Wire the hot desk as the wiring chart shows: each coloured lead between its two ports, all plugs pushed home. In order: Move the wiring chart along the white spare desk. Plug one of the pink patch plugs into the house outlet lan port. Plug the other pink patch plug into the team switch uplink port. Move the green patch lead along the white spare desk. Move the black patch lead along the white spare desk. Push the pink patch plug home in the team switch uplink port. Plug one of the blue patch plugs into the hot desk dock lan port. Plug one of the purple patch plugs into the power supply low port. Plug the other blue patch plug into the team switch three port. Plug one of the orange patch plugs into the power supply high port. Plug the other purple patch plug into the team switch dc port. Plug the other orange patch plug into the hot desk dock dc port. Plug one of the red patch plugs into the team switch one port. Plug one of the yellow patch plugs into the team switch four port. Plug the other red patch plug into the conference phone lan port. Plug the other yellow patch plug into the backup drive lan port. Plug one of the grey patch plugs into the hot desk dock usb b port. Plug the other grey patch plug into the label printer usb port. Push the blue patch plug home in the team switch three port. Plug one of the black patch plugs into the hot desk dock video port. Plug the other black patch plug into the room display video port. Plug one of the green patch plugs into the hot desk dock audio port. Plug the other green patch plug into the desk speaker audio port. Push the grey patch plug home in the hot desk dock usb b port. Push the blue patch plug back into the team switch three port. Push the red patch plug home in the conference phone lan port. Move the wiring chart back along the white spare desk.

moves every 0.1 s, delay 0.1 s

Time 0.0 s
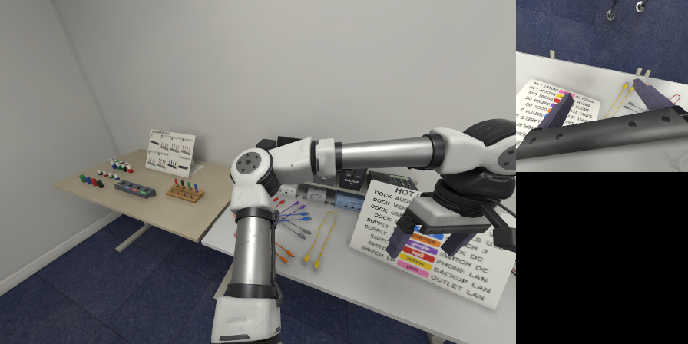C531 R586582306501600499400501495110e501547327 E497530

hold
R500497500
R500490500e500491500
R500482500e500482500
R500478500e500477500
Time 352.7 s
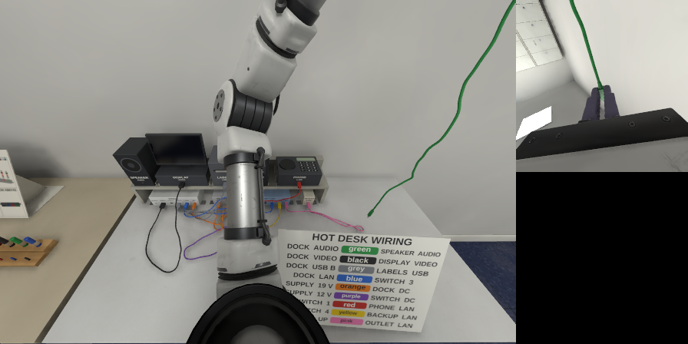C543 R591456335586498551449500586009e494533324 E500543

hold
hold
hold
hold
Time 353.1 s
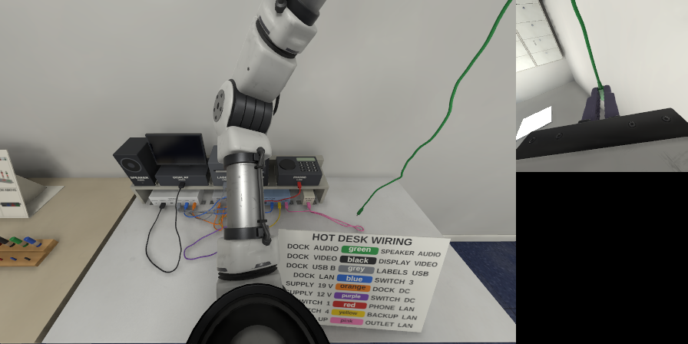C543 R591456335586498551449500586009e494533324 E500543

hold
hold
hold
hold
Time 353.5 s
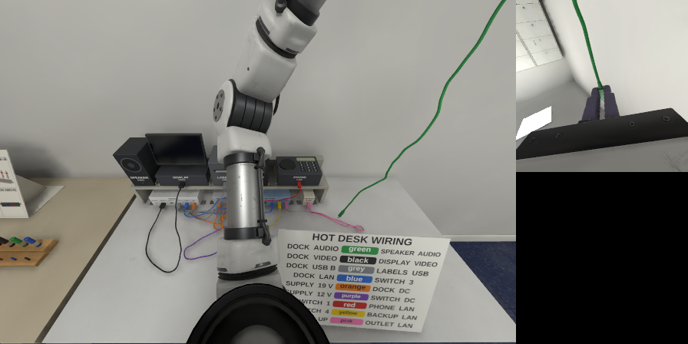C543 R591456335586498551449500586009e494533324 E500543

hold
hold
hold
hold
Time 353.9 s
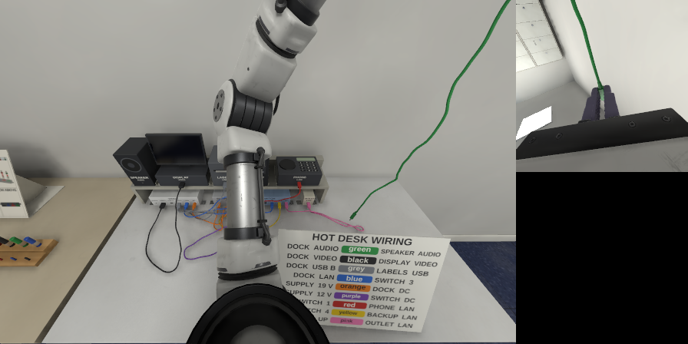C543 R591456335586498551449500586009e494533324 E500543

hold
hold
hold
hold
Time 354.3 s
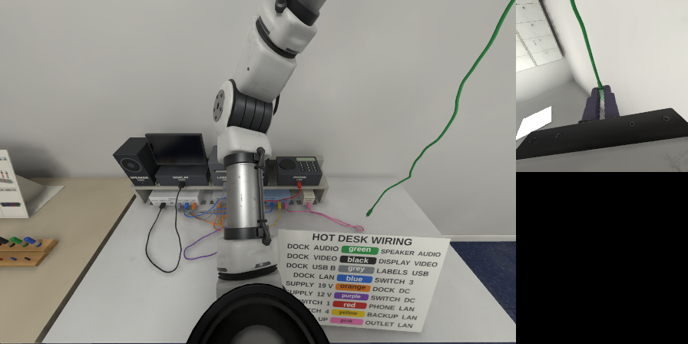C543 R591456335586498551449500586009e494533324 E500543

hold
hold
hold
hold
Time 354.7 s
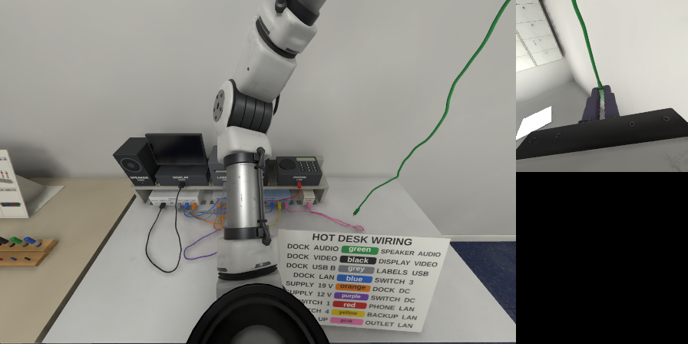C543 R591456335586498551449500586009e494533324 E500543

hold
hold
hold
hold
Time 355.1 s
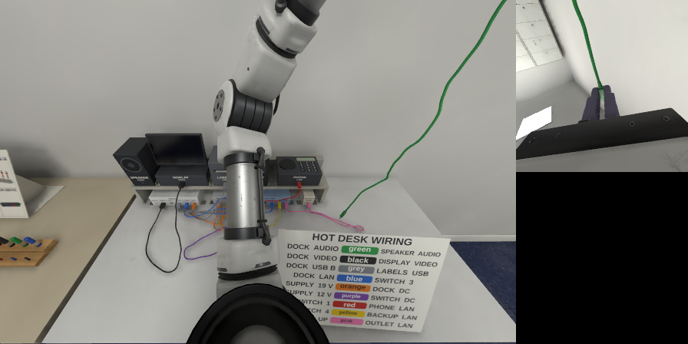C543 R591456335586498551449500586009e494533324 E500543

hold
hold
hold
hold
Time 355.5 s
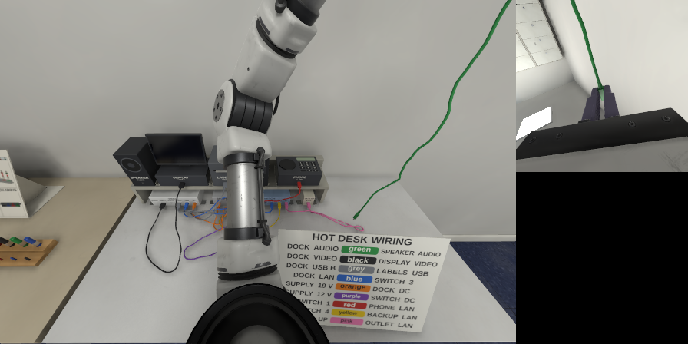C543 R591456335586498551449500586009e494533324 E500543

hold
hold
hold
hold
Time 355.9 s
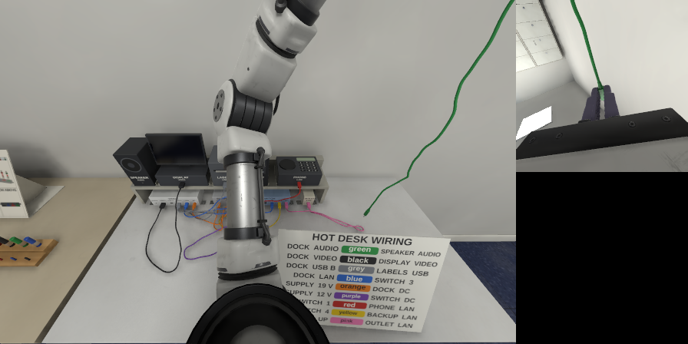C543 R591456335586498551449500586009e494533324 E500543

hold
hold
hold
hold
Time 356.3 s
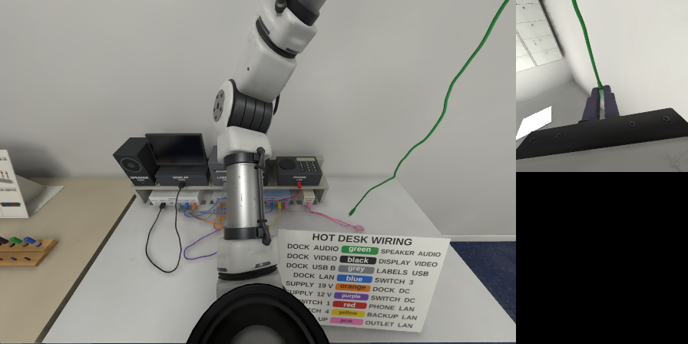C543 R591456335586498551449500586009e494533324 E500543

hold
hold
hold
hold
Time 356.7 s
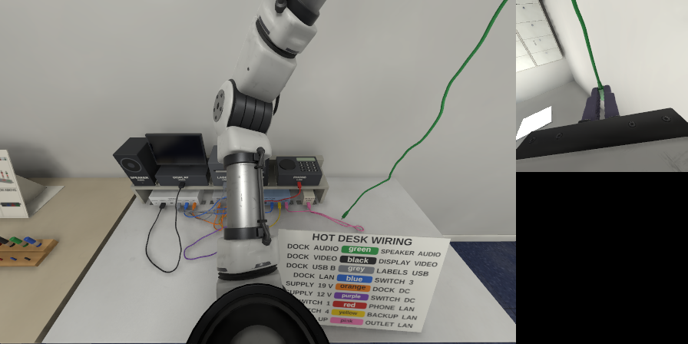C543 R591456335586498551449500586009e494533324 E500543

hold
hold
hold
hold
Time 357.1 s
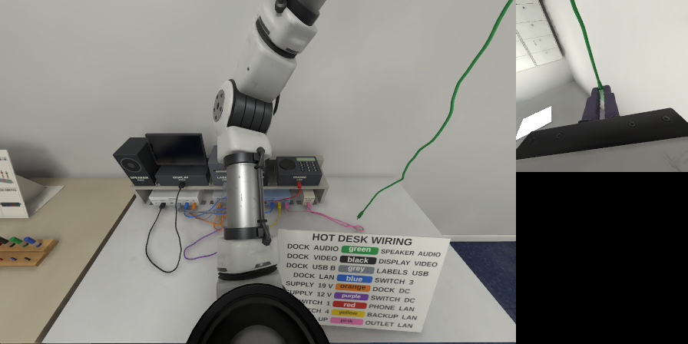C543 R591456335586498551449500586009e494533324 E500543

hold
hold
hold
Re504502502
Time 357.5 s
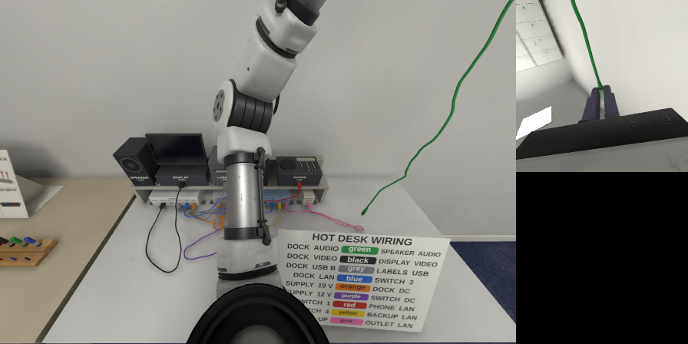C543 R591456335586498551449500586009e494533324 E500543

Re512506504
Re518508505
R499500500e517508505
R492500500500499500500e506505503
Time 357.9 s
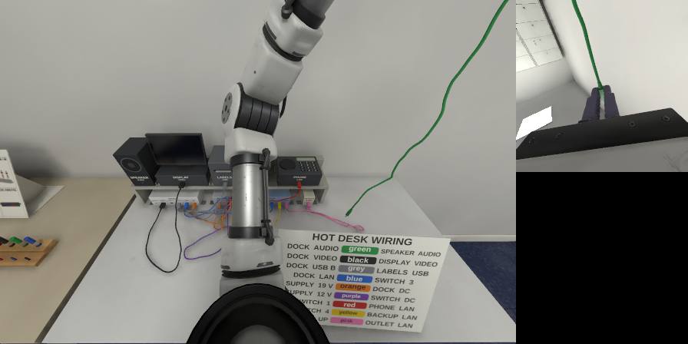C543 R591456335586498551449500586009e499535325 E500543

R485500499
R478500499500498500500
R473499498500498500500
R469500497500497500500
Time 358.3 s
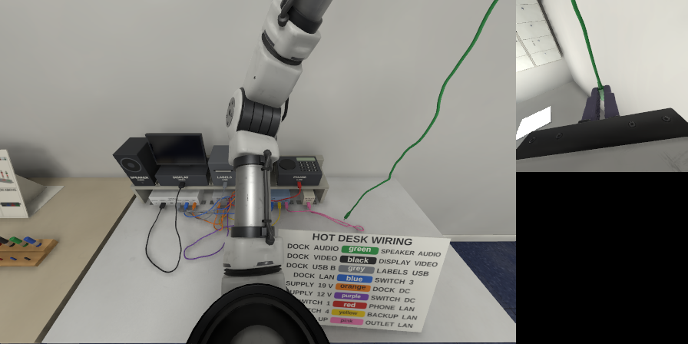C543 R585456335585498552448500585009e498537326 E500543

R464500497500497500500
R458500498500496500500
R453500498500496501500
R448500497499494501500e469501495
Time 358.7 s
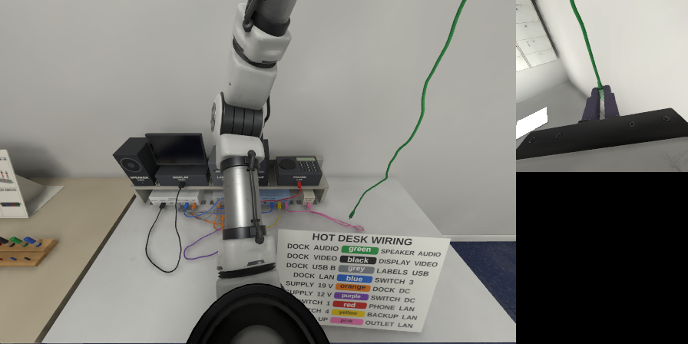C543 R570456333583497556444500583009e490538326 E500543

R444500497499493501500e466500492
R439499497499492501500
R436500498499491502500e460498485
R434500498498489502500e457497481
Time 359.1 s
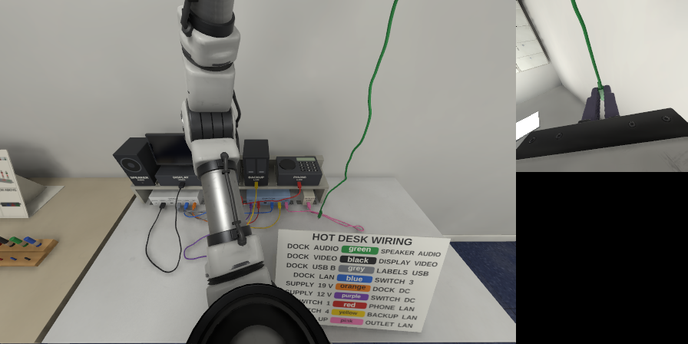C543 R546456332577499564436500577009e476539323 E500543

R433500498498488502500e461497480
R434499499498489502500e465498480
R434499500498489502500e457498472
R433500500497488502500e461499472
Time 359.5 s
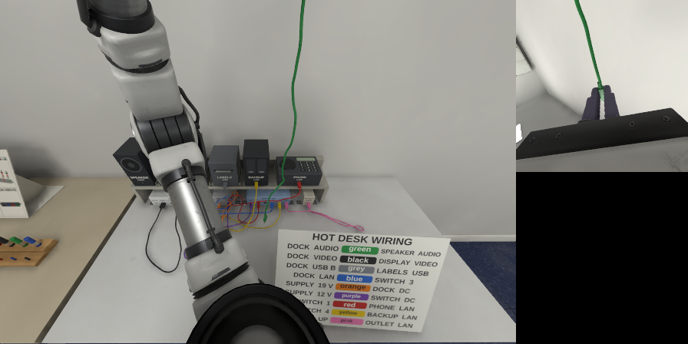C543 R518456331566503575425500566009e460538315 E500543

R432500498497488502500e472499477
R434500499497488502500e477500479
R435500500497488502500e476500476
R434500500497487501500
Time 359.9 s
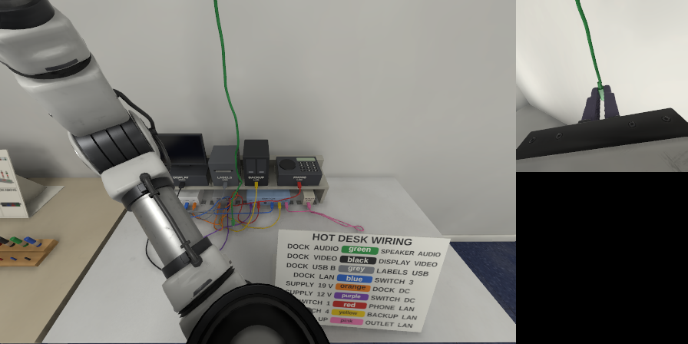C543 R489456330552507585415500552009e446538304 E500543

R433501499497487501500
R434503500497487502500
R434504500497487502500
R434506500496486501500
